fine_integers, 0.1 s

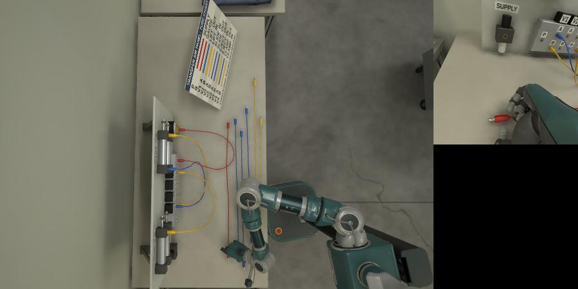R 486 1 20, 23 34 -91, 77 -64 -4, 15, tips 17 26 106, 17 68 107, 7 44 74, -9 41 66, -22 39 59. Camera 467 -437 1320, -1 -7 -100, -98 18 0
48556,112,2039,-26100,-12075,-5326,1545,1692,2571,10629,1710,6840,10745,661,4392,7432,-950,4060,6590,-2156,3931,5913

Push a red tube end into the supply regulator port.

48614,134,1961,-26070,-12143,-5367,1566,1763,2584,10667,1706,6830,10744,662,4394,7444,-951,4063,6604,-2115,3869,5825
